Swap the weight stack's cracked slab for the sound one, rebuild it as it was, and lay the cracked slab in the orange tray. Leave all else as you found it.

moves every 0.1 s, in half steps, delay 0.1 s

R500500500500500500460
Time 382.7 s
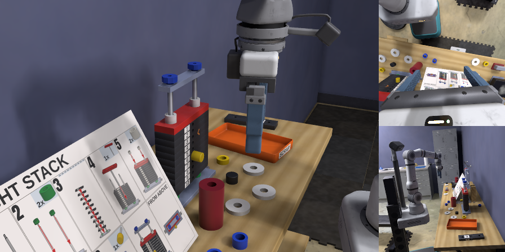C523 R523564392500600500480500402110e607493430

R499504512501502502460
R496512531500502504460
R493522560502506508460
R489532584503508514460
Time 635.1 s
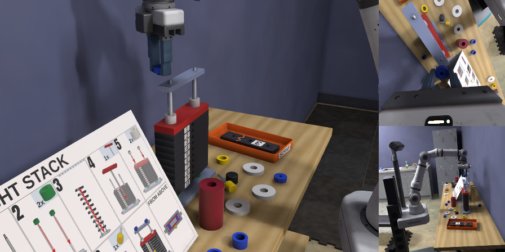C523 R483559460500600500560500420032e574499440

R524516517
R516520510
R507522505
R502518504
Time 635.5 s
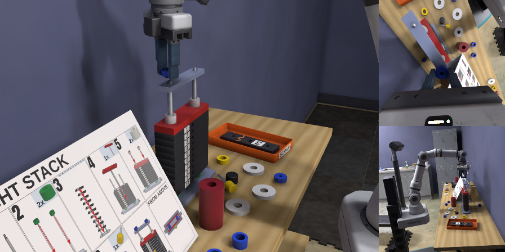C523 R486562463499600500560500420032e577498440

hold
R500504500
hold
hold
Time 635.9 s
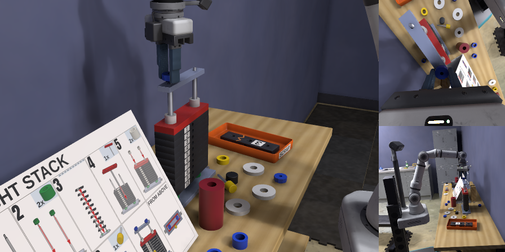C523 R487564463499600500560500420032e577498440

R500504500500526500500
R500504500500556500500
R500504500500588500500
R500504500500608500500
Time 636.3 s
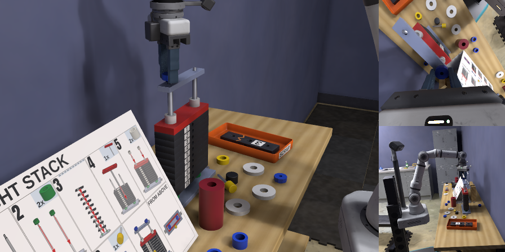C523 R487564463500600500539500408032e577498440

R500504500500620500500
R499504498500622500500
R499504498500622500500
R501502497500622500500
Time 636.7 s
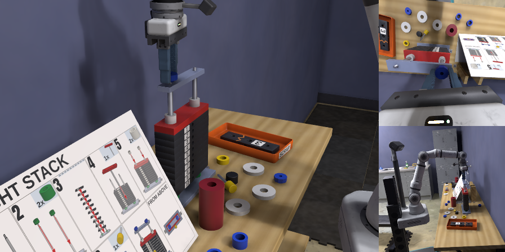C523 R487564463500600500451500413032e577499440

R500502496500624500500
R500502496500624500500
R498502496500622500500
R497502495500622500500
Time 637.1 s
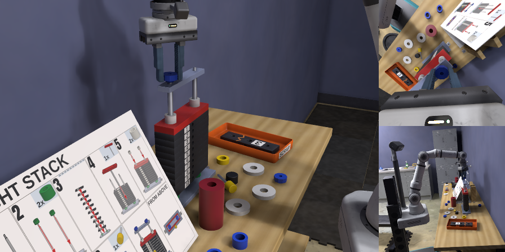C523 R487564464500600500403500478032e577499440

R497502495501622502500
R497502495501622502500
R495502496499622503500
R495502496499622503500
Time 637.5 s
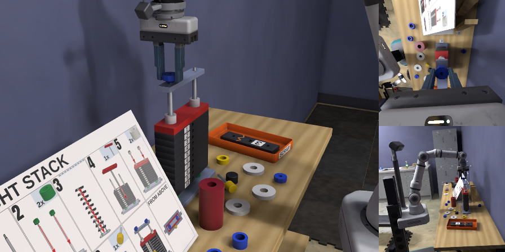C523 R487564464500600500418500557032e577498440

R495502496499622503500
R494502496499620503500
R494502496501604502500
R494500496501580502500
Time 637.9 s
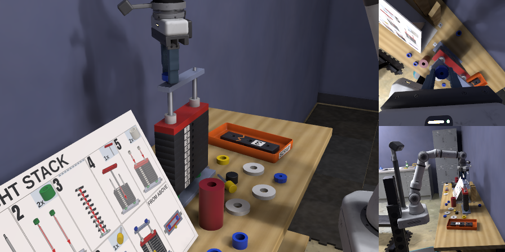C523 R488564463501600500483500598032e576499440

R492500497501546502500
R493500499501520502500
hold
hold
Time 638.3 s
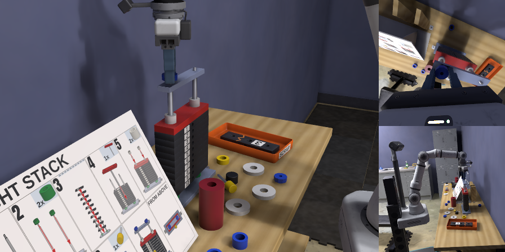C523 R488564463501600500503500600032e576499440

R498500501500500500500
hold
hold
hold
R500500500
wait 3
R500500500500500500510
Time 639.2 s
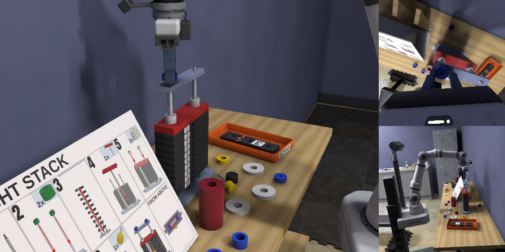C523 R488564463501600500503500600032e577498440

R497500499
R495500498501498502500
R495500498501494502500
R497500499501486502500
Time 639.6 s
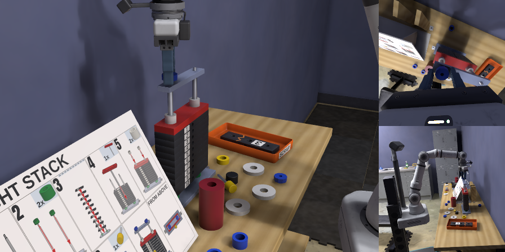C523 R487564463500600500502500600042e577499440

R500500500500460500500
R500500500500432500500
R500500500500404500500
R500498500500388500500
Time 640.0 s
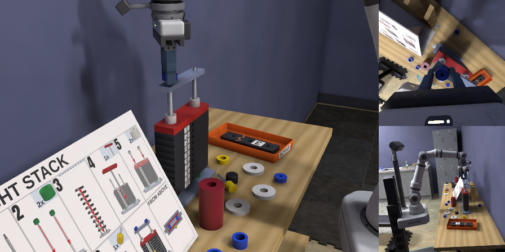C523 R487564463500600500461500592042e577499440

R500498500500380500500
R500498500500380500500
R500500500500380500500
R500500500500378500500
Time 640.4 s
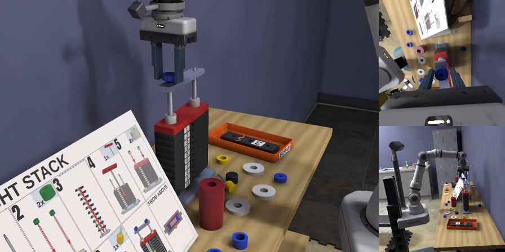C523 R487564463499600500406499534042e577498440

R500500500500378500500
R501500502501380497500
R501500502501380497500
R500500500500378500500
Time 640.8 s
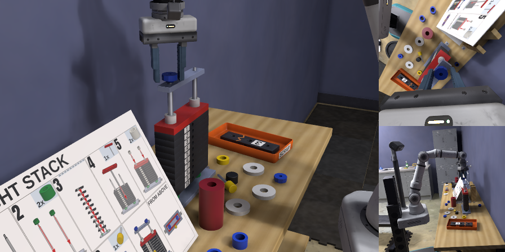C523 R487564463500600500412500453042e576499440

R500498500500378500500
R502498499500380500500
R500500500500380500500
R500500500500378500500
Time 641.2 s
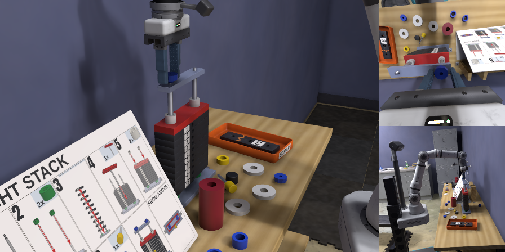C523 R487564463499600500476500403042e577498440

R500498500502378499500
R500498500502378499500
R500500500500380500500
R500500500499380498500
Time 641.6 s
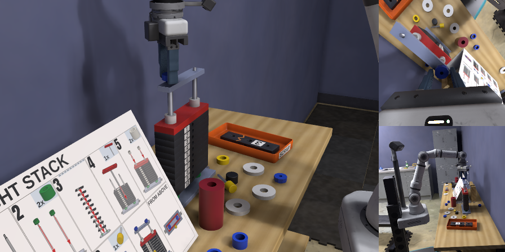C523 R487564463500600500547500412042e577498440

R500500500500380500500
R500500500502378499500
R502500499500378500500
R502498499500378500500
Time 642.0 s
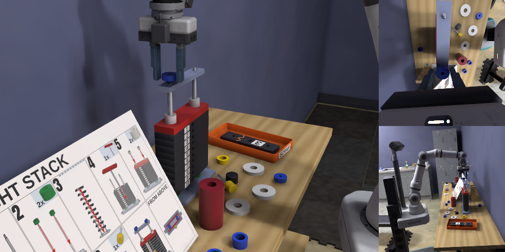C523 R487564463500600500599500486042e577498440

R500500500500380500500
R500498500500382500500
R500500500500392500500
R500500500500408500500
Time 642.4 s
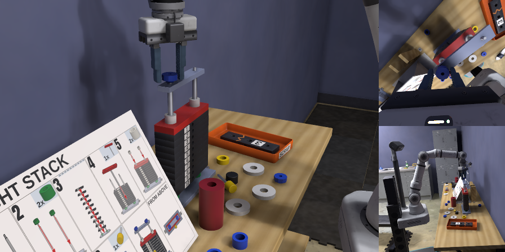C523 R487564463500600500579500561042e577498440

R500500500500444500500
R500498500500476500500
hold
hold
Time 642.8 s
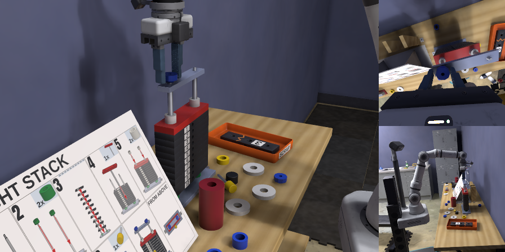C523 R487564463500600500561500579042e577499440

R500500500500502500460
R500500500500504500460
R500500500500506500460
R498500496500512500500
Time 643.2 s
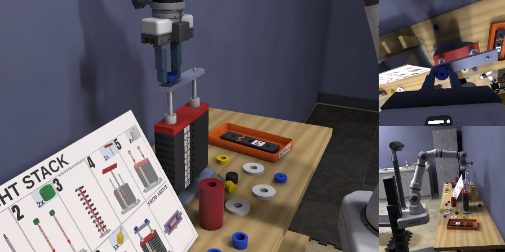C523 R487564463500600500563500578032e577499440

R498500496500540500500
R498500496500570500500
R498500496501598502500
R498500496501614502500
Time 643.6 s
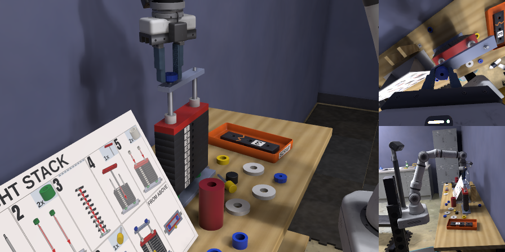C523 R487564463500600500584500554031e577499440

R498500496501622502500
R497500495500622500500
R497500495500622500500
R495500496501622502500
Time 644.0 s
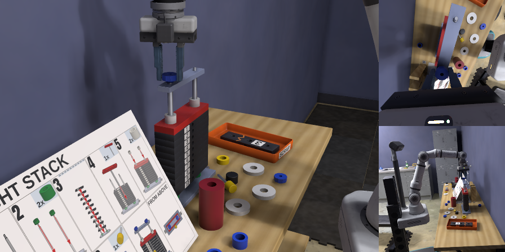C523 R487564463500600500594500466031e577498440

R495500496501622502500
R495500496499622503500
R494500496499622503500
R494500496501624502500
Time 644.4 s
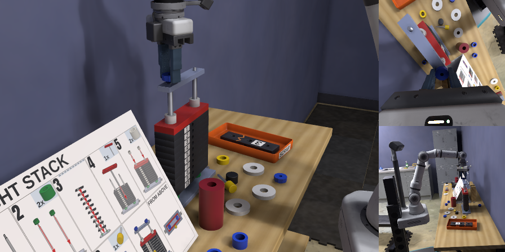C523 R487564463501600500538500408031e577498440

R494500496501624502500
R495500498501622502500
R495500498501622502500
R493500499501622502500
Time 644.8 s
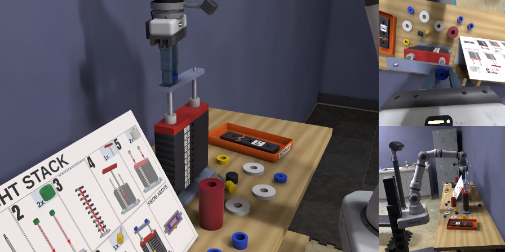C523 R487564463501600499457500410031e577499440

R493500499501622502500
R494500501503622501500
R496500500503624501500
R496500500503624501500
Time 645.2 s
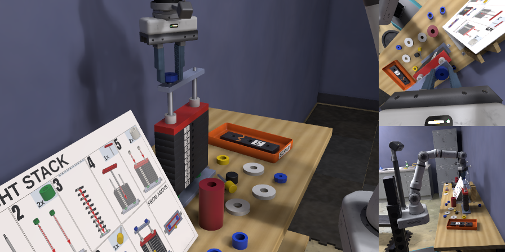C523 R487564463500600499404500471031e577498440

R496500500503622501500
R496500502503622501500
R496500502503622501500
R498500501500624500500
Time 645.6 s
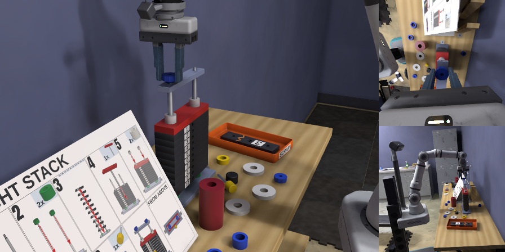C523 R487564463500600500414500551031e577498440

R498500501500624500500
R498500501500620500500
R498500501500608500500
R499500498500592500500
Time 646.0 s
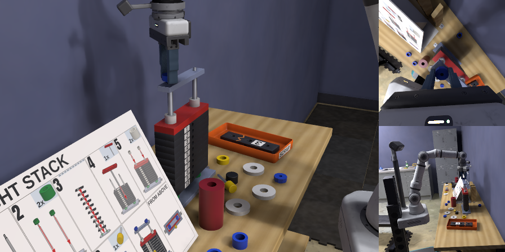C523 R487564463500600500470500595031e577498440

R499500498500558500500
R499500498500524500500
hold
hold
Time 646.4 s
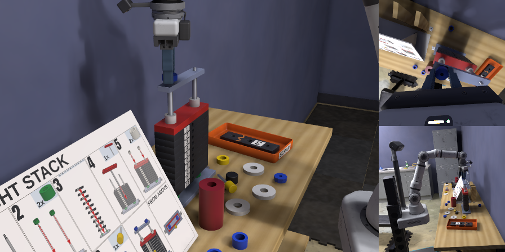C523 R487564463500600500504500600031e577498440

R499500498500498500511
R499500498500496500500
R499500498500494500500
R500500500500486500500
R500500500500460500500
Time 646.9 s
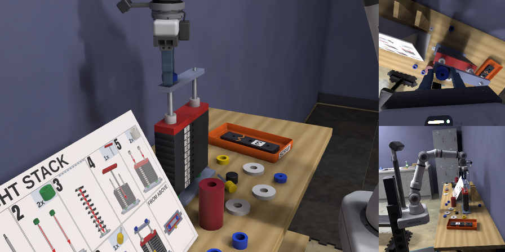C523 R487564463500600500502500600042e577499440

R500500500500430500500
R500500500500404500500
R500500500500388500500
R502498499500380500500
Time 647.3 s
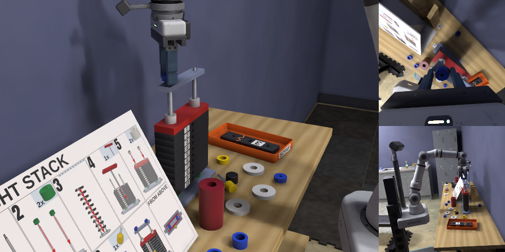C523 R487564463500600500452500588042e577499440

R502498499500378500500
R500500500500380500500
R500500500500380500500
R500500500502380499500
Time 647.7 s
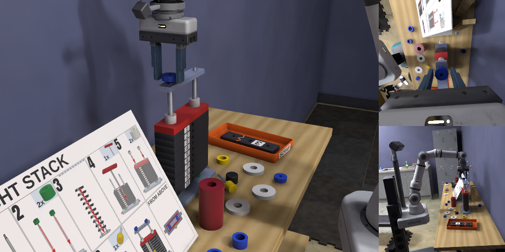C523 R487564463499600500403499524042e577498440

R500498500502378499500
R500500500500378500500
R501500502499378498500
R501500502499380498500
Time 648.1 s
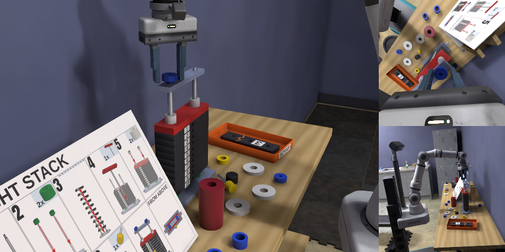C523 R487564463499600500417499444042e577498440

R500500500502380499500
R500500500500380500500
R502498499500378500500
R500498500500378500500
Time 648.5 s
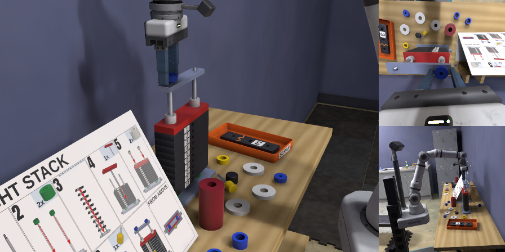C523 R487564463500600500485500401042e577498440

R500500500500378500500
R500500500502380499500
R500500500502380499500
R500500500500380500500
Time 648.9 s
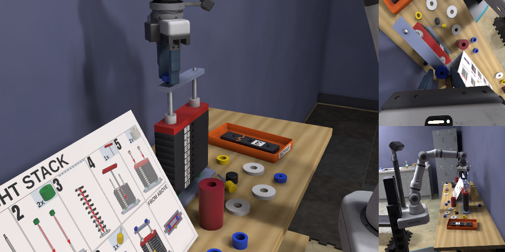C523 R487564463500600500563500423042e577498440

R500500500500378500500
R500500500500378500500
R500500500500378500500
R500500500500380500500
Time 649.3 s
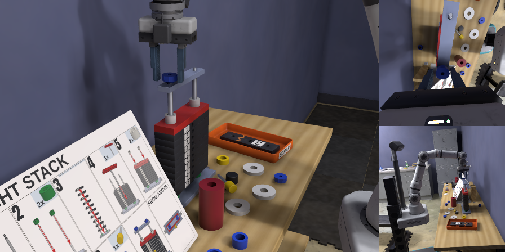C523 R487564463500600500600500495042e577499440

R501500502500382500500
R502498499500392500500
R502498499502408499500
R500498500500444500500
